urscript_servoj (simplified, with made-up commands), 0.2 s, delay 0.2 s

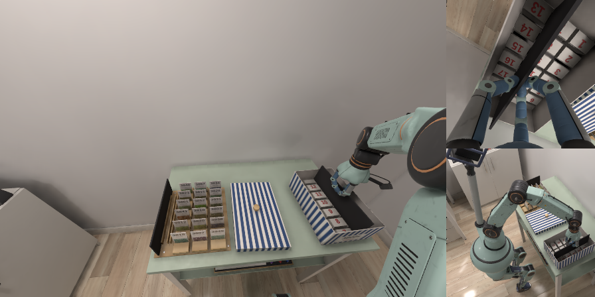R joints 37 20 96 4 55 -131, 383 -305 100, -3 -5 -100, -4 100 -5, 1, tips 0 -11 147, 6 5 145, -5 5 146. Torso joints 189. Base. Camera 62 203 622, 77 -6 -64, -8 -100 0
servoj([0.6395, 0.3525, 1.6767, 0.0654, 0.9599, -2.2822])
rq_move(252)
set_thumb([0.000, -0.011, 0.147])
set_index([0.006, 0.005, 0.145])
set_middle([-0.005, 0.005, 0.146])
set_torso([0.189])
set_base([0.000, 0.000, 0.0000])

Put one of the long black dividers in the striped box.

servoj([0.6338, 0.3807, 1.7014, 0.0674, 0.9059, -2.2807])
rq_move(255)
set_thumb([0.000, 0.000, 0.140])
set_index([-0.005, -0.003, 0.138])
set_middle([0.007, -0.005, 0.137])
